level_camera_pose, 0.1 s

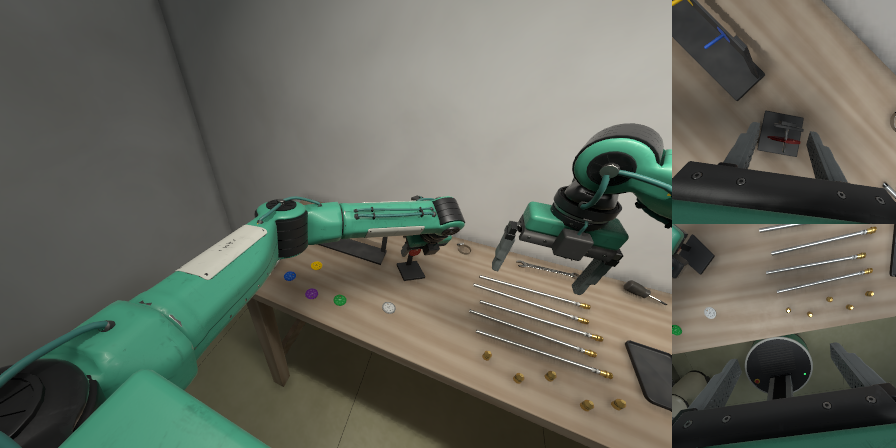R 340 347 303, 0 100 0, 91 0 -42, 110. L 236 560 579, -8 92 39, 98 1 18, 58. Camera 650, 0 62 79, 100 0 0
R585587326500600500591500458110 L559640395492592539598501518058

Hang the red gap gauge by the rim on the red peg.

L559640395492592540598500518021
